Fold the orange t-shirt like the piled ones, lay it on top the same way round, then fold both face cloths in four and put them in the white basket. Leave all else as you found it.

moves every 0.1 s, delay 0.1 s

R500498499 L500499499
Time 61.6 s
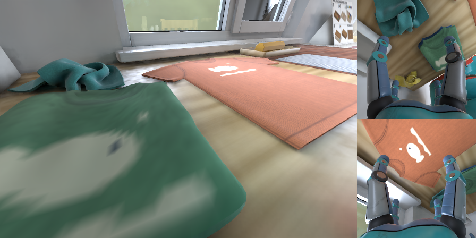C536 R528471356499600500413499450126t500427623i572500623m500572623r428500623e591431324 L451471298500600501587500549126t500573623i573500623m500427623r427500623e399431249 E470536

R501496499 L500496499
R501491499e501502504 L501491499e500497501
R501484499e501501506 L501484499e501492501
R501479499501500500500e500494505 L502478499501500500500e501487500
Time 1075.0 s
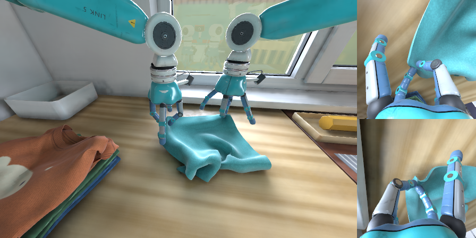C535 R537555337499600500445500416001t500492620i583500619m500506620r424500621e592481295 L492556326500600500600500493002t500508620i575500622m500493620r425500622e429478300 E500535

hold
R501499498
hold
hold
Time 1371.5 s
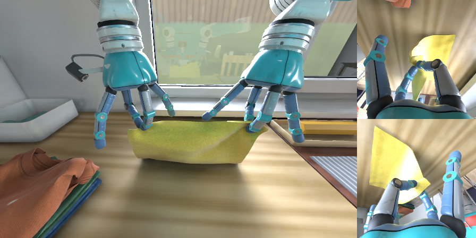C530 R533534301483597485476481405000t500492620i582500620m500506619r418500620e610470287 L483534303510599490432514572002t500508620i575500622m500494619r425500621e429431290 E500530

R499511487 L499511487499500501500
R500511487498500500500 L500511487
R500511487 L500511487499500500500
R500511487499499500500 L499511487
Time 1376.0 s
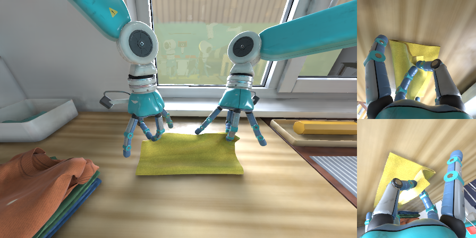C530 R534554320487593465477463410000t500493620i583500619m500506619r417500619e594484294 L483554320505600493422508562002t500508620i575500622m500494619r425500621e437449297 E500530

R501511509496499498500 L501510507500499501500
R500509508496499498500m500481487 L500508507
R500507507495499498500 L500507505501499501500
R500506505496500499500 L500506504
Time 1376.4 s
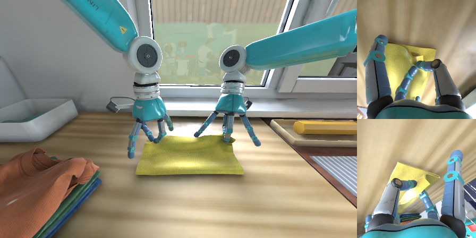C530 R534559324490590458478457413000t500493620i583500619m500506619r417500619e586489295 L483559323504600493421507561002t500508620i575500622m500494619r425500621e439454298 E500530

R500504503497500499500 L500504503
Rm500481486
Rt500513491
hold
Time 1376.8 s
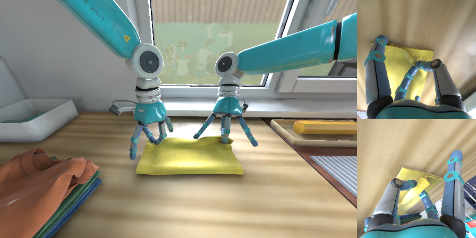C530 R534561325491588453477452415000t500492620i583500619m500505619r417500619e581491295 L483561325503600494420506560002t500508620i575500622m500494619r425500621e440457299 E500530

hold
R500499499503499500500t500512493i503500498m500483488r497500498 L500499500t500490494i502500499m500514491r498500500
R500499499505499499500t500504498i504500497m500493496r496500497 Lt500497498i508500496m500505497r492500496
R501498500506499499500t500496502i509500494m500505502r491500494 L500499499t500505502i516500491m500494503r486500492
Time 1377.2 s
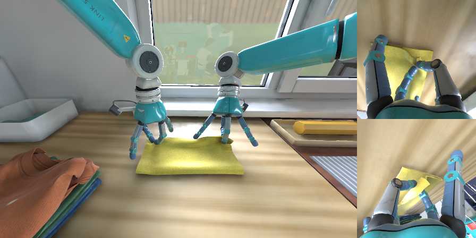C530 R534562325492589456478455413000t500492620i584500618m500506619r416500618e581491295 L483561325503600494420506560002t500508620i576500621m500493619r423500621e440457299 E500530

R501498501506500499500t500491503m500511504e506492501 L499499500t500510503m500488504
R500499501507500499500t500491503m500512504 L498499500501499501500t500510503i511500493m500487504r489500492
R500499501507500499500 L498499500i508500494m500491502r491500493
R501498501507500499500t500497500i503500497r497500497 L498499500501500501500t500503500
